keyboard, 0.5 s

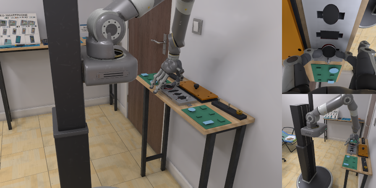R 177 552 1371, -6 99 12, -91 -1 -42, 37, tips 0 -31 159, 30 103 173, 0 29 160, -30 95 176. Base. Camera 1427, 1 40 91, 100 -3 0

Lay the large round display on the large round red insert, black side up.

> d1 f4 s1 x15
